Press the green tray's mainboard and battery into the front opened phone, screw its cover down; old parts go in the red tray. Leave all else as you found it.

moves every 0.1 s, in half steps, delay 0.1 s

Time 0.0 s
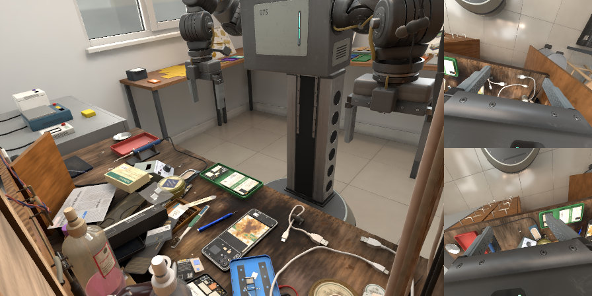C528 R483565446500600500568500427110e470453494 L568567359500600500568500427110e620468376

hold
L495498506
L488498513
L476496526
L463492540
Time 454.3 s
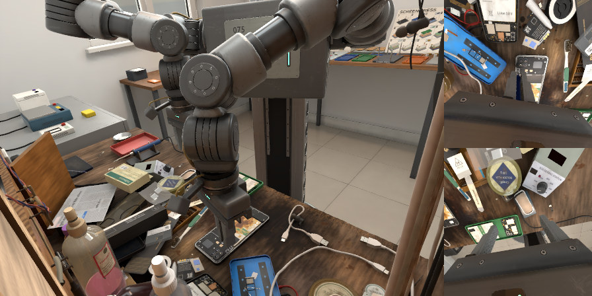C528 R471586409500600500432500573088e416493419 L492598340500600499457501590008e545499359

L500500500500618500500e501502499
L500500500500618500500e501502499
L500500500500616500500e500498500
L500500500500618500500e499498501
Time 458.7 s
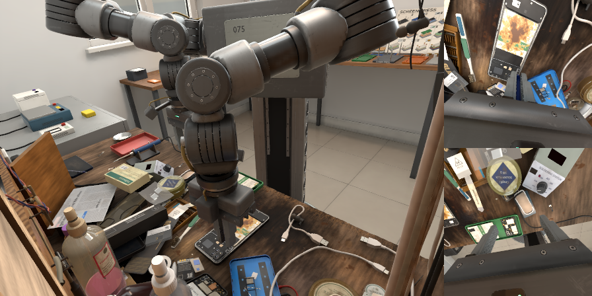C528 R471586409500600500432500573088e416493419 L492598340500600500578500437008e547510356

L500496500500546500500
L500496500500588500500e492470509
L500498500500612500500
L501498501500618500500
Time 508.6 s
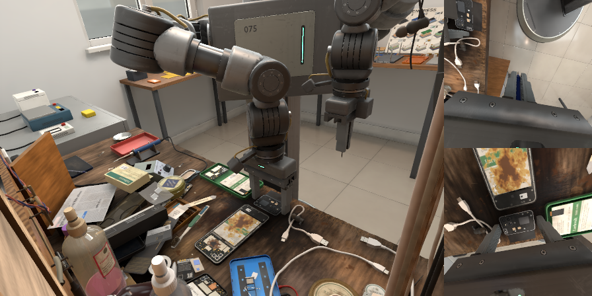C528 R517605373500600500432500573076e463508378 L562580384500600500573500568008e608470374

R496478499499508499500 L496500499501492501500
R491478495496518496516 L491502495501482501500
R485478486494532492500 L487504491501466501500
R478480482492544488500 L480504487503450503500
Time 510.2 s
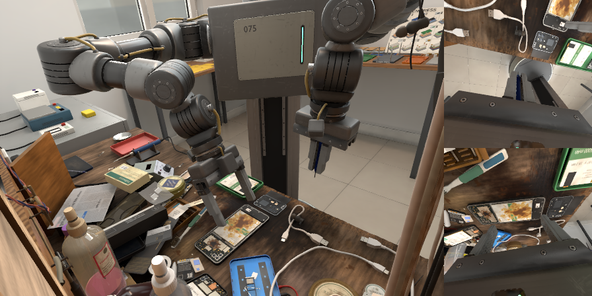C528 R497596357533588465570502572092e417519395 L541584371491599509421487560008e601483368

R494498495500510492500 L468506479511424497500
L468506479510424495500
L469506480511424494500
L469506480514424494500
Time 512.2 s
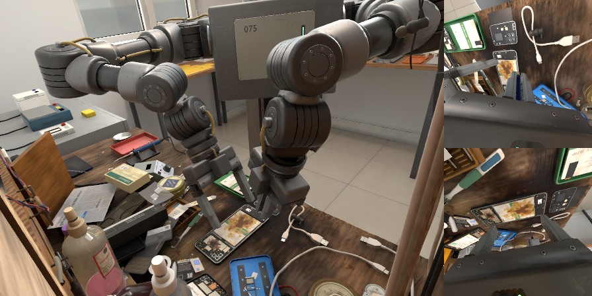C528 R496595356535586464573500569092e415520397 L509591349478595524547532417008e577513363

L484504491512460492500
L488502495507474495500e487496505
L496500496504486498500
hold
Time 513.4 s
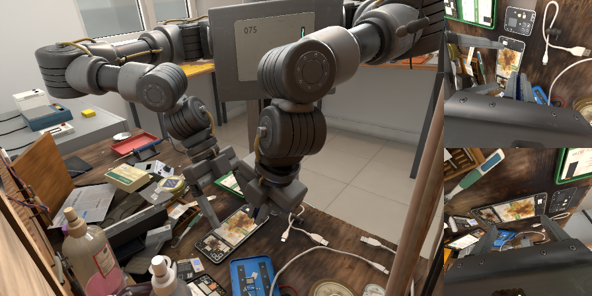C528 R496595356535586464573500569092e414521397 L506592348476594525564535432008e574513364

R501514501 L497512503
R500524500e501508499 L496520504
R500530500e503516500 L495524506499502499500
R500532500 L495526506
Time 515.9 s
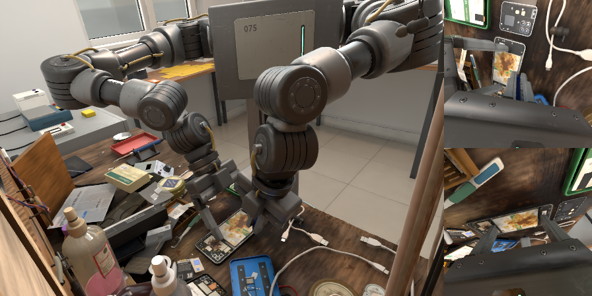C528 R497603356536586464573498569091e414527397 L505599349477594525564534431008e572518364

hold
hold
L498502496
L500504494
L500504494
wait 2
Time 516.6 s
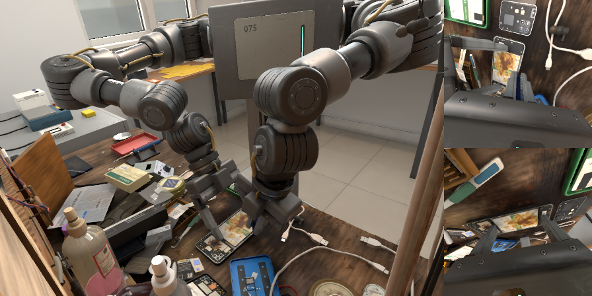C528 R497603356536586464573498569091e414527397 L505600349477594525564534431008e572518365

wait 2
R500526500 L499502499
L497502500
R501526499 L496502502
R503526497 L496502502
L493502505
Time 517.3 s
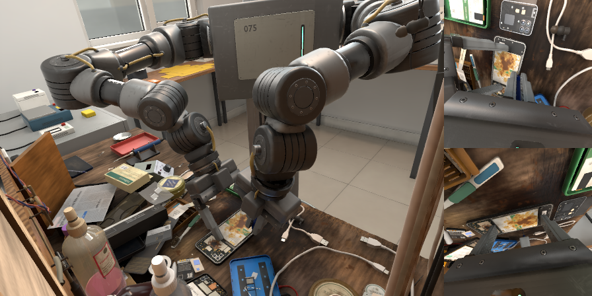C528 R497603356536586464573498569091e414527397 L505600349477594524564533431008e571518365

L492502506
L490502507
hold
L493502505
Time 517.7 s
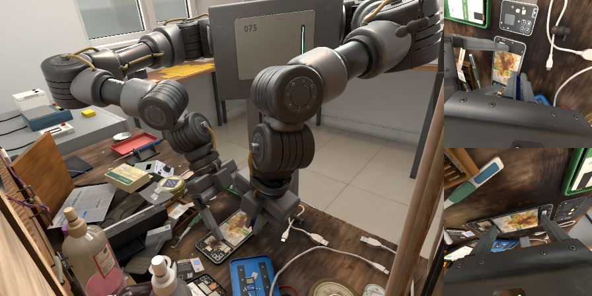C528 R497603356536586464573498569091e415527397 L504599350478595524564533431008e571518365

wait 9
R501522499
R501520499
R501518499
R500516500 L496500502
L496498502
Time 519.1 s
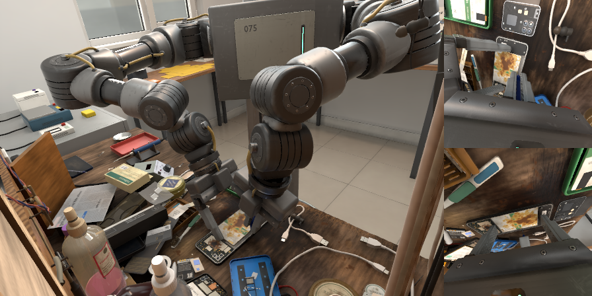C528 R497603356536586464573498569091e415526397 L504599350478594524564533431008e571518365

R500514500 L496494502
L496492502
L496490502
L496492502
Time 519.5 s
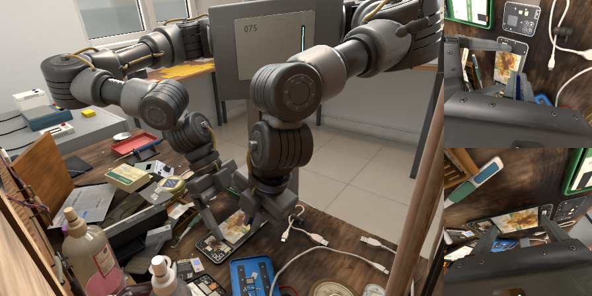C528 R497603356536586464573498569091e415526397 L504598350478594524564533431008e571517365

L494492503
L494494503
hold
hold
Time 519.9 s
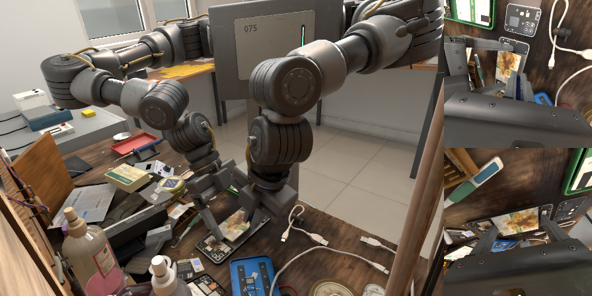C528 R497603356535586464573498569091e415526397 L504597350478594524564533431008e571516365

hold
R500514500499500504492
hold
hold
R499514499499500501492
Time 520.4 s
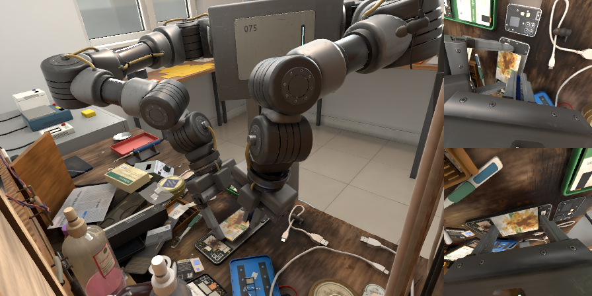C528 R497603356535586464573499569086e415526397 L504596350478594524564533431008e571516365

L496500502
R499514499499500504492
L496500502
hold
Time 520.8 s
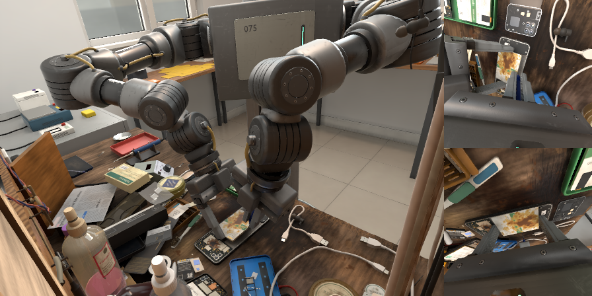C528 R497603356536586464573498568084e415527397 L504596350478594524564533431008e571516365

hold
L497500500
L500498497
L504494493
L511488488
R499510499 L515482484
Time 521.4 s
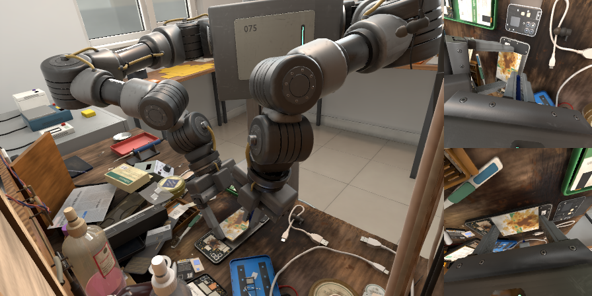C528 R497603356536586464573498568084e415527397 L504596350477594525564534431008e571516365

R499508499 L515480484
R500504500 L509482487
R500498500 L505486491
R500492500 L503492497
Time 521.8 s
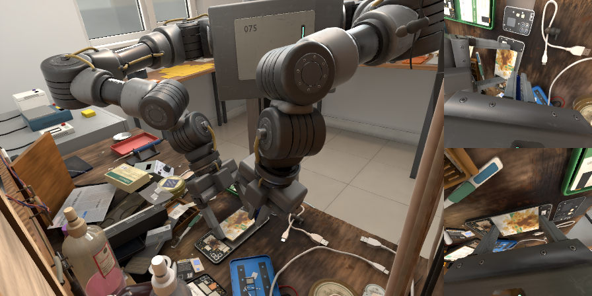C528 R497603356535587464573498569084e415526397 L507592347477594525564534431008e573513364

R500484500
R501474501
R500468500 L500500500
R500468500e499472499
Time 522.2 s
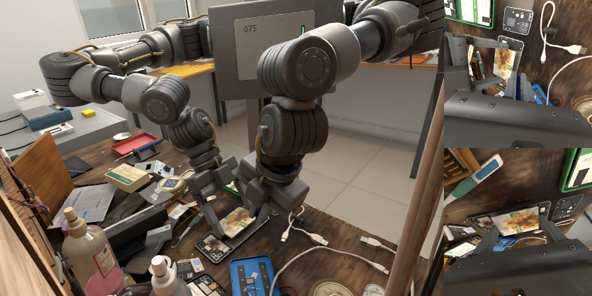C528 R497600356534587464573500569084e415524396 L507591347477594525564534431008e573513364

R500470500e501470499
R501476501
R501484501
hold
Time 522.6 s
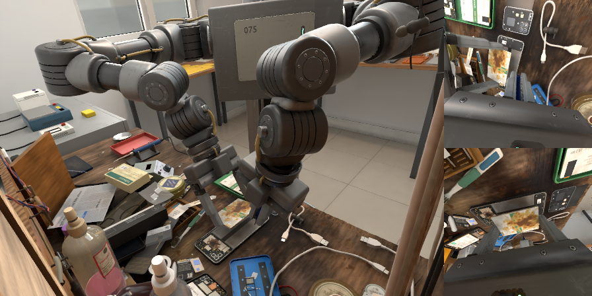C528 R497595356534587464573500569084e415519396 L507591347477594525564534431008e573513364

hold
R500500500
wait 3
L500500503
L500498503
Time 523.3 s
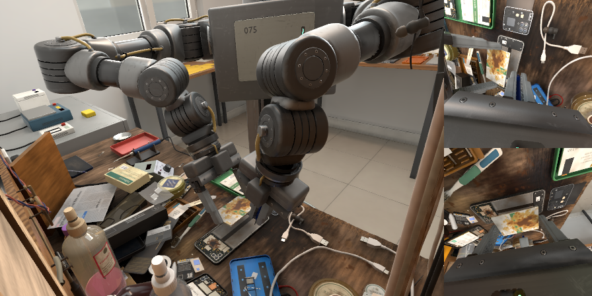C528 R497593356534587464573500569084e416518396 L507591347477594525564534431008e573513364

hold
L501498501
hold
hold
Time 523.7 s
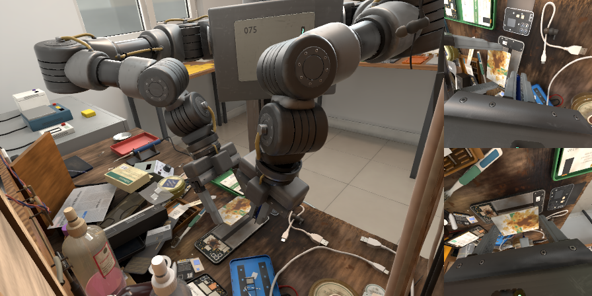C528 R497593356534587464573500569084e416518396 L507591347477594525564534431008e573513364

R497492503 L501494499
R492484506 L503488497
R480468506 L507472493e504470501
R466454507 L509458490e506458503
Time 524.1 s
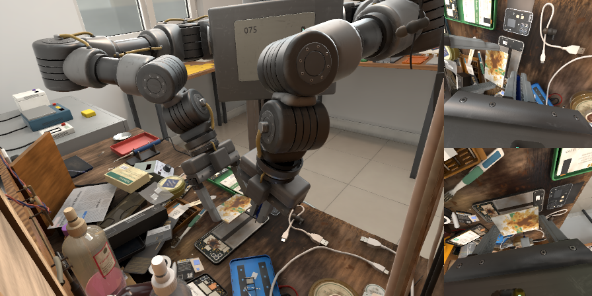C528 R495590357534587464573500569084e414516397 L508588346477594525564534431008e574510364

R449436502 L516440485e510450504
R435426497 L518432484e507450507
R423416492 L518428481e506440511
R420416489 L516434482e501442514
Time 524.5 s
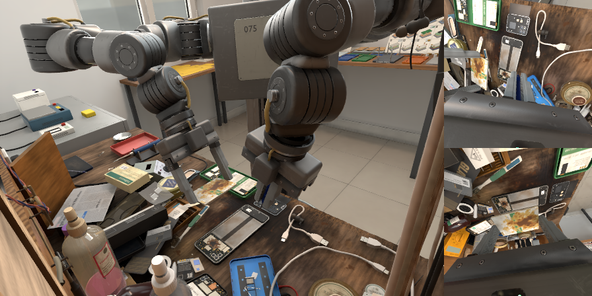C528 R485578357534587464573500569084e407509404 L511577343477594525564534431008e575502365

R426422489 L512450487
R437434488 L510468493
R453452492 L504484496
R470470494
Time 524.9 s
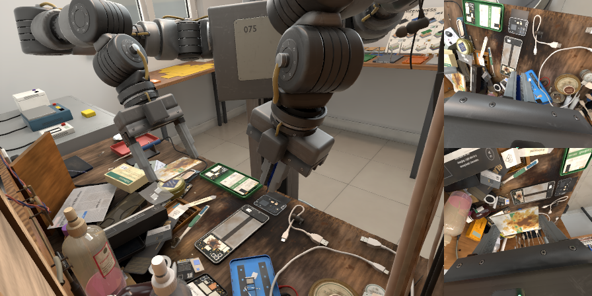C528 R470563355535587464573500569084e398501416 L513567341477594525564534431008e575494367

R486486498
L501502501500498500500
hold
hold
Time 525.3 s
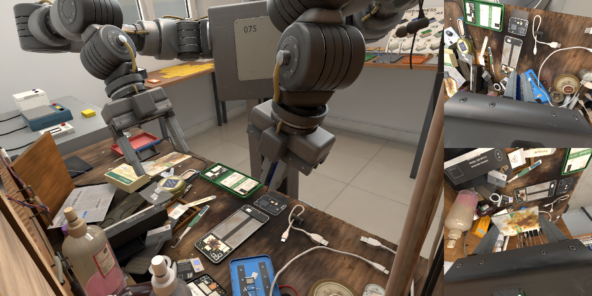C528 R467560354534587464573500569084e397500418 L513567341477594525564534431008e576493367

hold
R500498500
B500500497
B500500487
B500500472
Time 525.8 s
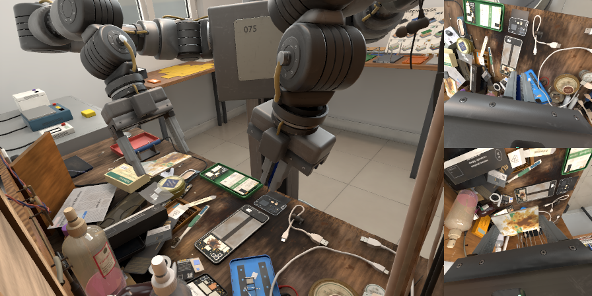C528 R467560354534587464573500568084e396500420 L512567341477594525564534431008e575493367

R497500503 L496498502 B500500457
B500500444
R494500503 B500500434
L499500501500502500500 B500500428
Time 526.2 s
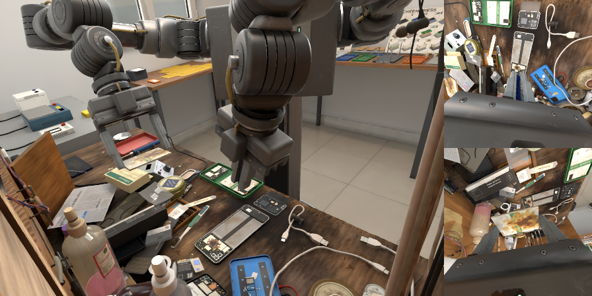C528 R454560363530587460580500560084e391500435 L497567345480594527556534425008e563493364

B500500425
R501498501 B500500424
B500500426
B500500431
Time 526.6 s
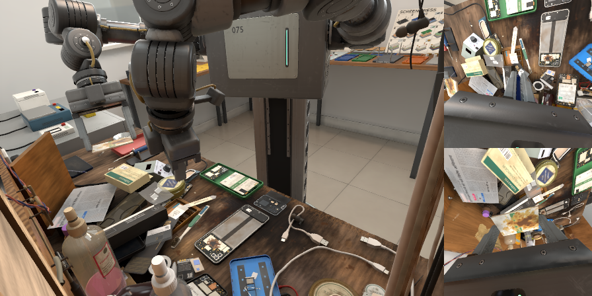C528 R430560384521587455591500541084e384500468 L469567357486594531538534414008e537493362

B500500440
B500500452
B500500465
R503500497 L503500497 B500500479
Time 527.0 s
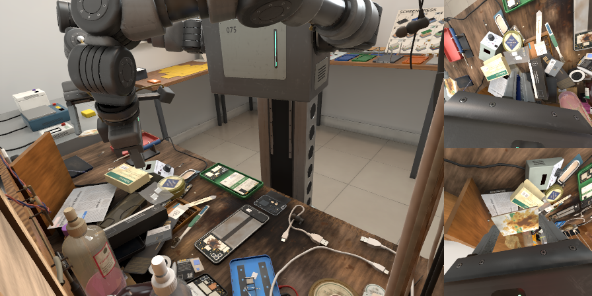C528 R414560405513587452597500525084e384500496 L448567372492594533522534409008e515493365

R503500497 L503500497
R504500496 L504500496500498500500
hold
hold
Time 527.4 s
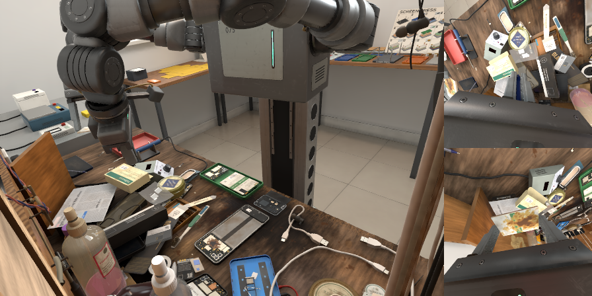C528 R412560410511587451598500521084e385500501 L444567375493594533519534408008e511493365

hold
R498506514503498503500
R498514531506494505500
R497526554512488508500
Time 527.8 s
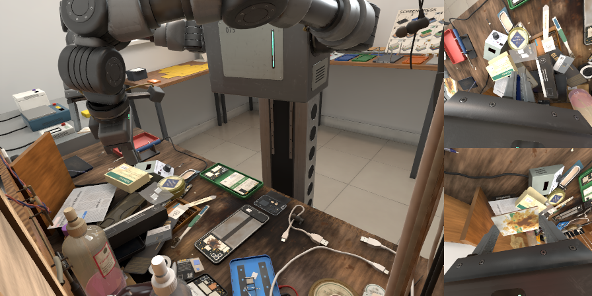C528 R412561411510588453598501522084e385500502 L444567374493594533520534408008e512493365

R495536577516482512500
R493546599522476515500
R490554614525474517500
R491556619526472516500e501502550
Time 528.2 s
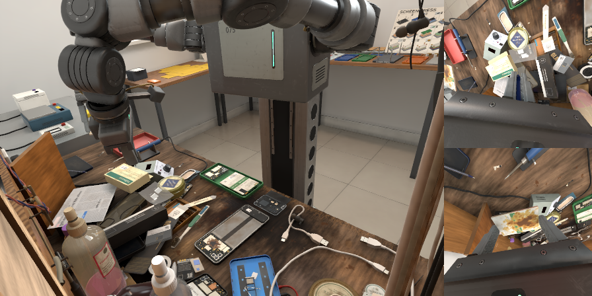C528 R411568425508592463594505533084e384501508 L444567374493594533520534408008e512493365

R489556621527470514500e505490548
R491556622529470513500e507484542
R491554619529472510500e506494538
R492548606524474509500e506498532
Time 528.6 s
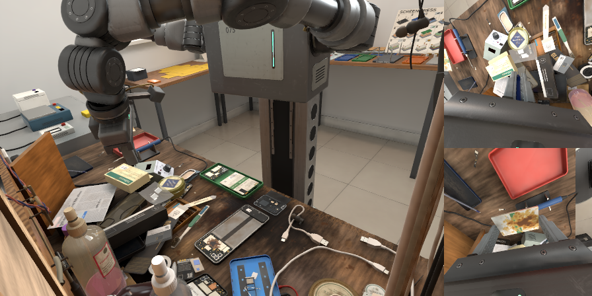C528 R409579450504598482584506553084e385501518 L444567374493594533520534408008e512493365

R492542591521478506500e504502525
R496530567517484505500
R499518543511488502500
R499508521506494503500
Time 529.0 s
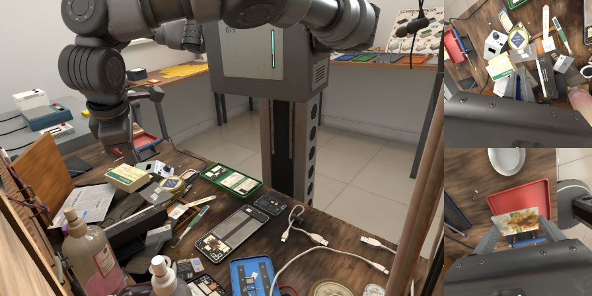C528 R407589470501600498574501567084e386502524 L444567375493594533520534408008e512493365

hold
hold
hold
hold
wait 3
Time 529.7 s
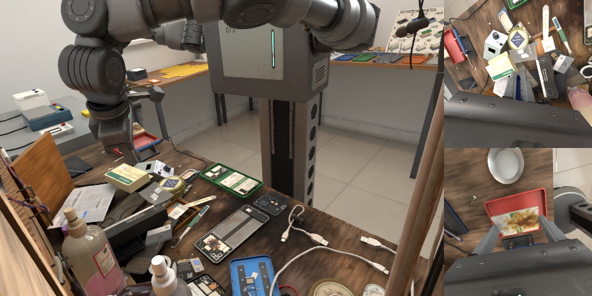C528 R407589471500600500573500568084e386502524 L444567374493594533520534408008e512493365

hold
R501506499
R501514499
R501526499
R501536499501498499500
R501542499
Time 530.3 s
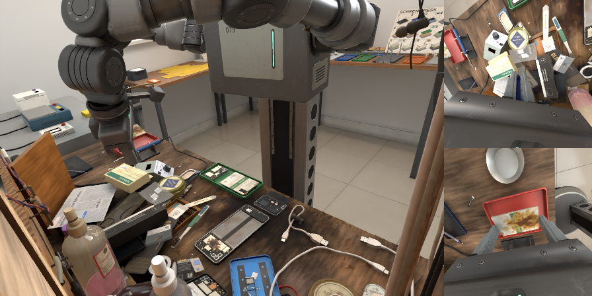C528 R408592471500600500573500568084e385503523 L444567374493594533520534408008e512493365

R501542499
R501536499
R500530500
R500522500
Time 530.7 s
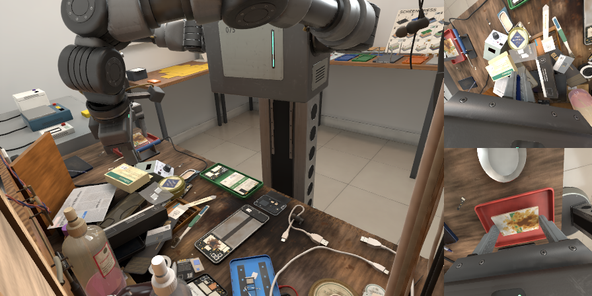C528 R408601471500600501572499569084e384508521 L444567374493594533520534408008e512493365

R501516499
R501514499
R503512497
R503510497
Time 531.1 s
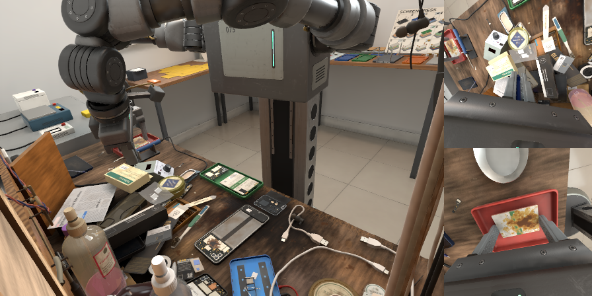C528 R407604471501600501572499569085e384510520 L444567375493594533520534408008e512493365

hold
hold
hold
R501506499499502501510
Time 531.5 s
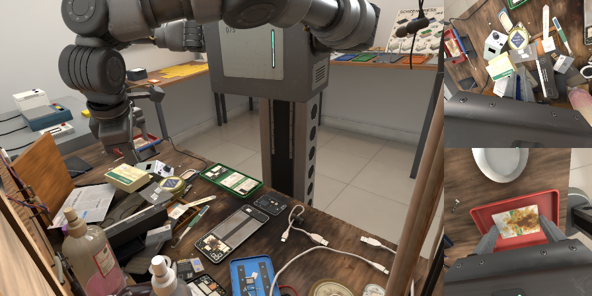C528 R407604471501600501572499569084e384510520 L444567375493594533520534408008e512493365

R501504499499502501507
hold
hold
hold
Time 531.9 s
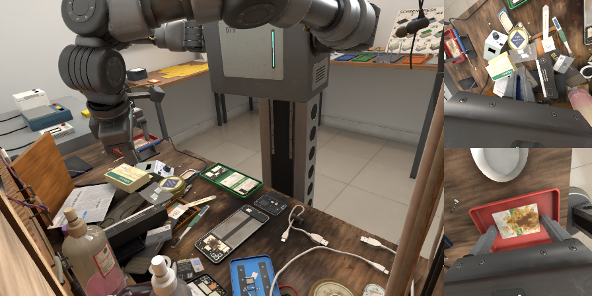C528 R408605471501600500573499569094e384511520 L444567374493594533520534408008e512493365

hold
hold
hold
hold
hold
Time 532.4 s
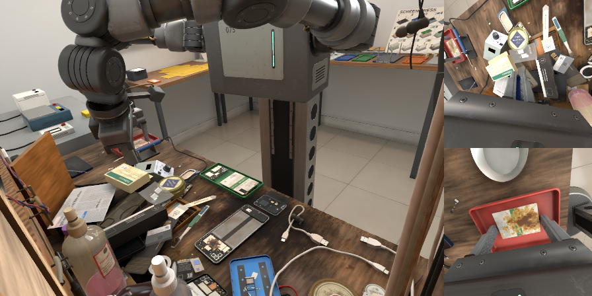C528 R408605471500600500573500569091e384511520 L444567374493594533520534408008e512493365

R500494500
R501484499
R508470488
R515460475e502466472
R524452454
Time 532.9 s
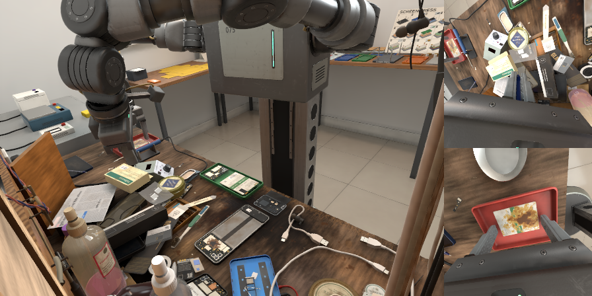C528 R408602470500600500573500569091e384509520 L444567375493594533520534408008e512493365

R531446436
R539444422
R543446415
R546446412
